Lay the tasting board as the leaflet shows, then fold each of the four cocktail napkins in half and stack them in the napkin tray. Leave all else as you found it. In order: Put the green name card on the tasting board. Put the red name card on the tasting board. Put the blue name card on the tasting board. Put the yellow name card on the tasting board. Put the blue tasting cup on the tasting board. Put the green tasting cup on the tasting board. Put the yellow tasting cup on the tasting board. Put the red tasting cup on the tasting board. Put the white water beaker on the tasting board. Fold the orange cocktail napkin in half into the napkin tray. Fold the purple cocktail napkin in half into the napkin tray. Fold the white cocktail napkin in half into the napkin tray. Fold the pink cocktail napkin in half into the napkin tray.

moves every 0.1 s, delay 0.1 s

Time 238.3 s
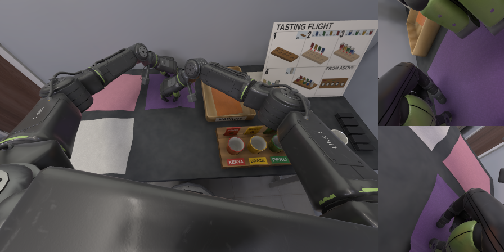C560 R476631359496598521400497495008t515531625i515565626m507543574r490540566l478539559e557573303 L475632401501589545400503497000t515461622i517445623m506456572r491460564l479461558e417575316 E510560

Rt500496501 Lt502489496i502510496m500500497r500500497l501499497
Rt501500500i500497499 Lt502491497m500500497r500500497
Rt500499500i500498500 Lt502489496i502510496m500500497l500500498
Rt500499500 Lt500506502i498493502m500500505r499500505l500501504
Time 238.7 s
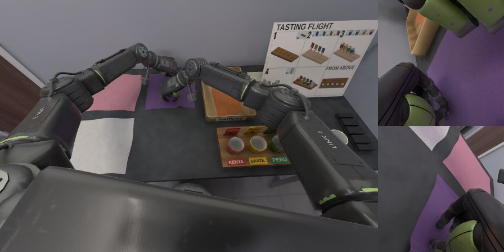C560 R477631359496598521400497495006t515532624i515562625m507543574r490540566l478539559e557573303 L475632401501589545400503497000t515458621i517448622m506456569r491460561l479460555e417575316 E510560

Lt501499500i500500501m500500503r499500503l500501503
Rt500504500i501494500 Lt502491497i501507498m500500499r500499500l500499500
Lt504478490i504520490m500500497r500500497l500500497
Rt500504500i501493500 Lt505470483i506528483m500500497r500500497l501500498
